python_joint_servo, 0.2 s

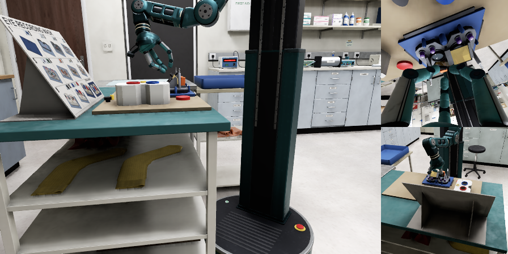R joints 64 28 75 21 -111 133, 244 -326 986, -44 35 -82, -89 -3 46, 23, tips 0 -20 153, 18 10 152, -17 10 152. Torso joints 835. Base. Camera 1046 402 1014, -77 -58 -26, -60 80 -1
arm.servo_j([1.110, 0.492, 1.305, 0.367, -1.940, 2.314])
arm.gripper.move(0.023)
arm.move_thumb(0.000, -0.020, 0.153)
arm.move_index(0.018, 0.010, 0.152)
arm.move_middle(-0.017, 0.010, 0.152)
torso.move(0.835)
base.move(0.000, 0.000, 0.000)

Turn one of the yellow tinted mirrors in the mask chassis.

arm.servo_j([1.079, 0.559, 1.134, 0.318, -1.912, 2.347])
arm.gripper.move(0.024)
arm.move_middle(-0.018, 0.009, 0.152)
